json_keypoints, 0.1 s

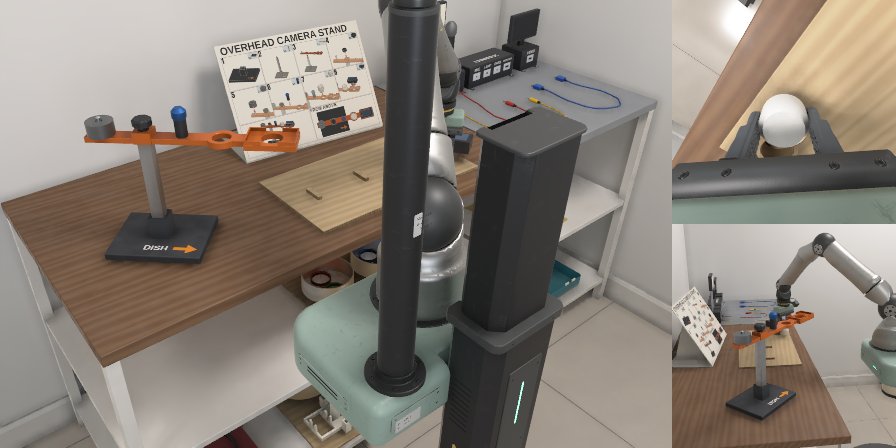R 428 -427 55, 0 0 -100, 74 67 0, 49. Base. Camera -552 616 809, 66 -50 -56, -61 -79 -1
{"arm": {"points": [427.6, -427.2, 175.3, 402.1, -449.6, 55.2, 452.9, -403.6, 55.4]}, "base": [0.0, 0.0, 0.000]}

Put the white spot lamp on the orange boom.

{"arm": {"points": [430.9, -412.2, 210.8, 409.1, -431.4, 90.7, 452.6, -392.0, 90.8]}, "base": [0.0, 0.2, 0.000]}
